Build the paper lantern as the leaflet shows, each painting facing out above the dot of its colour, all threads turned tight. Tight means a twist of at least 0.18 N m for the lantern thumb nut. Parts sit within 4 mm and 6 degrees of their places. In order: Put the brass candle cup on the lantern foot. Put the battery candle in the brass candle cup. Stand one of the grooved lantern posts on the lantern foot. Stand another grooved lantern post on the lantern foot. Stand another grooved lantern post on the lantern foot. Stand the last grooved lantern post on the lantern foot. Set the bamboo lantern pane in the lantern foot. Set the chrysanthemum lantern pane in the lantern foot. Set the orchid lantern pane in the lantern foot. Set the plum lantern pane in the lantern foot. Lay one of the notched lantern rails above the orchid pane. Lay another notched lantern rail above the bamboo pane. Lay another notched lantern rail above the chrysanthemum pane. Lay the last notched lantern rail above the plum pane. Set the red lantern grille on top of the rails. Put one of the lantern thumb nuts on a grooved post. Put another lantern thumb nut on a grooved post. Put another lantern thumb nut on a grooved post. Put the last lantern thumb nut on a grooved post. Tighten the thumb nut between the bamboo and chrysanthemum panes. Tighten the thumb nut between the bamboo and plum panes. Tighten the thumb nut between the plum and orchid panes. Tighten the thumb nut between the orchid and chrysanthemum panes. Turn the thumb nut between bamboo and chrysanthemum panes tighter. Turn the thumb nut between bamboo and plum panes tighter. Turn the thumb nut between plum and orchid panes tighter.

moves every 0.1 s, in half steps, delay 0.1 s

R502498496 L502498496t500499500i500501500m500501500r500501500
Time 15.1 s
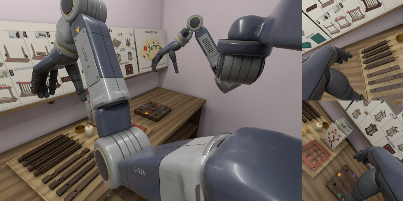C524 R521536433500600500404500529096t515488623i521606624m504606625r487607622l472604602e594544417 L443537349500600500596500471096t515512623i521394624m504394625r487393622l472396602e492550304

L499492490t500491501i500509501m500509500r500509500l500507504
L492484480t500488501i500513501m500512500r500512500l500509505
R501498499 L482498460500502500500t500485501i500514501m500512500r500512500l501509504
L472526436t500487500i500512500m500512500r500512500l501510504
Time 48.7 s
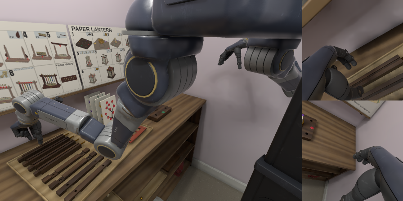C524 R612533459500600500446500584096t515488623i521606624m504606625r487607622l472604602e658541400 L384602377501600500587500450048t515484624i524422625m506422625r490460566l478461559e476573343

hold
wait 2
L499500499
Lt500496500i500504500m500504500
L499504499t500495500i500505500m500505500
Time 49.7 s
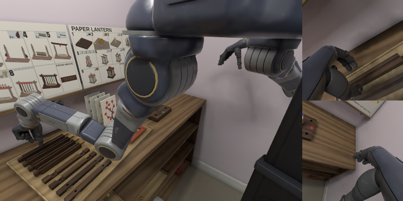C524 R613533459500600500446500584096t515488623i521606624m504606625r487607622l472604602e658541400 L383605377500600500587500451037t515479624i524428625m506428625r490460566l478461559e477573342

L501510501t500495499i499503499m500502499l501500500
L501518499t500498500i500501500m500501500
L500526497t500496500i500503500m500502500
L500526497t500491498i500505499m500505499r500500497l500500498
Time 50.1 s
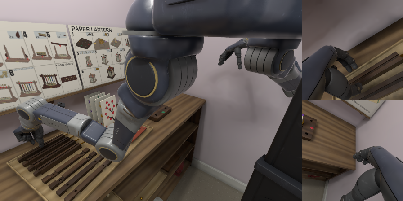C524 R613533459500600500446500584096t515488623i521606624m504606625r487607622l472604602e658541400 L384608377499600500587501450030t516476624i523431625m506430625r490459566l479461559e478574342

L500520497t500499500i500501500m500501500r500500501l500501500
L500510497t499503501i500498501m500498501r500500501l500500501
Lm500497501
Li500498500
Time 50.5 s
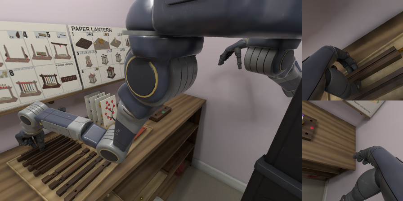C524 R613533459500600500446500584096t515488623i521606624m504606625r487607622l472604602e658541400 L383613377499600500587501450027t515474624i524432625m506432625r490460566l479461559e478574341

Lt500501500
hold
hold
L500500500
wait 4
Ri501500500r500492501l500499501
Ri502500500m501500500r500462496l502480507 L501500499
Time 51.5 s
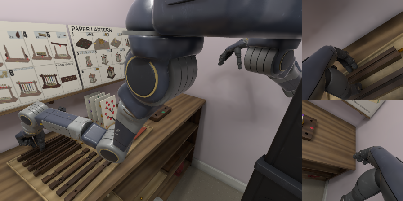C524 R613533459500600500446500584096t515488623i521606624m504606625r487606622l472604602e658541400 L383613377499600500587501450031t515476624i524430625m506430625r490459566l479461560e478574341

Rm502500500r502438471l505448498
Ri502500500m502500500r502448450l507438471
Rr503475452l505460452
Rr501496474
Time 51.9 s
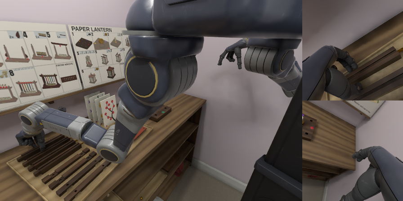C524 R613533459500600500446500584096t515488623i524605624m506606625r490540575l479538577e658541400 L384613378499600500587501450031t515476624i524430625m506430625r490459566l479461560e478574341

Rl500501483
Rr500500498l501500498
R493490495499500501500t500508501i500489501m500492500r500500499l500501498 Lt500495500i500504500m500505500
R479474492497500503500t500512501i500485501m500488500
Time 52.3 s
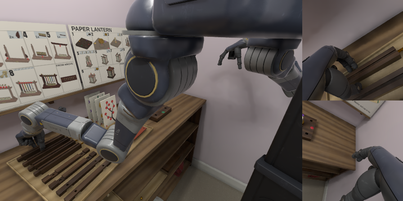C524 R612533459500600500446500584096t515488623i524605625m506606625r490540567l479538562e658541400 L384613377499600500587501450031t515476624i524430625m506430625r490459566l479461560e478574341

R452472489495498507500t500513501i500487500m500488500 Lt500495500i500504500m500505500
R423484484492496512500t500512500i500489500m500488500e487484536 Lt500495500i500504500m500505500
R403496480489496515500t500512500i500495500m500488500e492476529 Lt500496500i500504500m500505500
R398502477487496515500t500505500i500495500m500495500e489480532 Lt500501500i500505500m500500499
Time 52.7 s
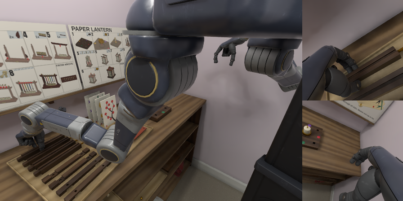C524 R599529457493600495444500583068t515505624i524586625m506590625r490540566l478539560e657537406 L384613378499600500587501450020t515471625i524436625m506436626r490459566l479461560e478574341

R398504477488496516500t500505500i500497500m500495500e476492541 L500486497t500496499i500501500m500502499
R398504477488496516500t500504500m500498500r500500499e467502547 L501460499t501489497i499503499m500505498r500500498l500500498
R398504477488494516500t500502500m500497500r500500499e462502548 L515438502503500497500t502482495i499505498m499508498r500500497
R399504479488496516500t500505500i500496500m500497500 L542430505506502495500t502481494i499508497m499509496r500500497l501500497
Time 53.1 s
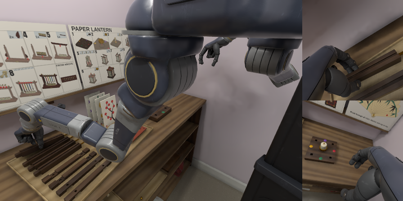C524 R576530452482597485441502581057t515511624i524583625m506583625r490540566l478539560e653534415 L384607378499600500587501450018t515470624i524437626m507437625r490459565l478461559e478574341

R401508477488496516500t500499500i500499500m500499500r500500501 L566438507510506491500m499510496r500500497
R401510477489496515500t500499500 L583452511513506491500r500500497l501499498
R400512480489496515500 L593466513515506489500r500500497l501499498
R400516480489496518500i500501500 L594470514515508486500r500500497l500500498
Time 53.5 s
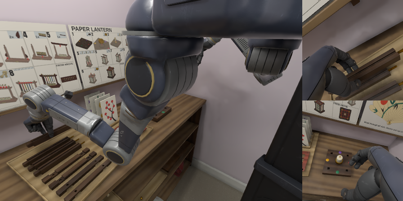C524 R553531447472593475438502579055t515512624i524581625m506582625r490540566l478539560e642536425 L399595380505600508585500447017t515469624i524437625m506437625r490460561l479460556e483577341

R402522479488496516500 L594470514515508486500l500500498
R402524479489496515500 L594472514515506486500r500499497l500500498
R402524479489496515500 L596472513515506486500
R402526479489496515500 L594472514515508486500t501483495r500499498l500499498
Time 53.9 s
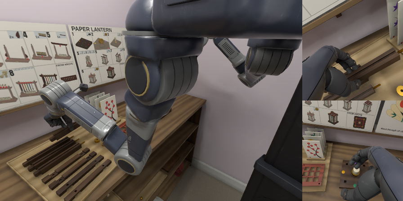C524 R531536443463586466435502576056t515511624i524582625m506582625r490540567l478539560e629541432 L420589384514597518582499443017t515469624i524437625m506437625r490459558l479460553e492581336

R402526479491496517500 L594472520516508485500
R400526480489498518500 L592472527518508484500
R403526480489498515500e443524503 L586474535519508482500r500499499l500499499
R407526482489496515500e445518502 L580474546522510483500
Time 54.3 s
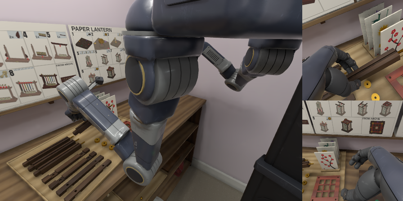C524 R508542438454578457433501574056t515511624i524582625m506582625r490540567l478539560e615548434 L441583390525592529579498438017t515469624i524437625m506438625r490459557l478459551e500584331

R421522485491498514500 L575476556522510483500
R441516489494498511500 L572478561523510481500
R465508494497500506500 L569478561523510481500
R486504497 L565480560522510483500
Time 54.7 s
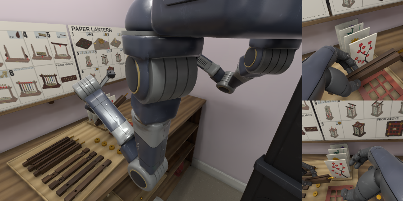C524 R492546435450571451431500572056t515511624i524582625m506582625r490540567l478539560e604551434 L457577403540582541573498432017t515469624i524437625m506438625r490458556l478458551e504585328

L554482551519510485500
L542486537516506488500
L527492524509504492500
L511496509504502496500
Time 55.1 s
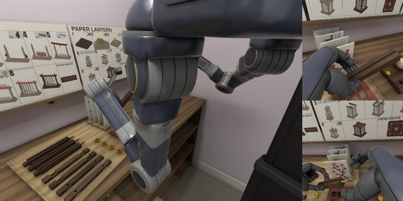C524 R491546435449571451431500573056t515511624i524582625m506582625r490540567l478539560e603551434 L469574413550572548569500428017t515469624i524437625m506438625r490458556l478458551e505585326

hold
hold
hold
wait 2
R503496497 Lt500483495r499499500
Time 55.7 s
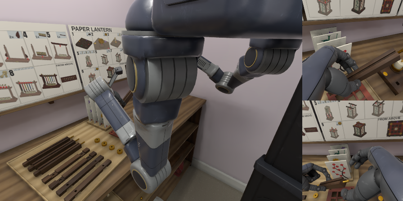C524 R491546435449571451431500573056t515511624i524582625m506582625r490540567l478539560e603551434 L469573414551571549569500427017t515469624i524437625m506438625r490458556l478458551e506585326

hold
hold
hold
R499528496491502508500t500505500i500495500m500495500
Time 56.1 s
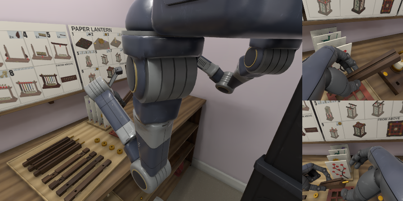C524 R492546435449571451431500573056t515511624i524582625m506582625r490540567l478539560e603551434 L469573414551571549569500427017t514469624i524437625m506438625r490457556l478458551e506585326

R495554491481504515500
R484554479485504511500t500505500i500495500m500495500
R473540470t500504500i500495500m500495500e490522480
R472530472t500504500i500495500m500495500e486510491
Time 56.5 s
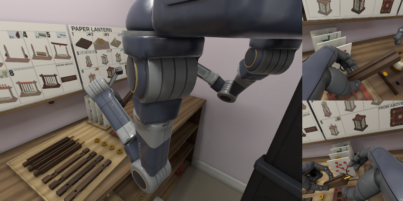C524 R489555432443562446433502574045t515516624i524577626m506577625r490540567l478539560e604561427 L469573414551571549569500427017t514469624i524437625m506438625r489457556l478458551e506585326

R478524476t500504500i500495500m500495500e488508492
R484518482t500504500i500495500m500495500e490508495
R491512487t500504500i500494500m500495500
R496506493t500504500i500494500m500495500
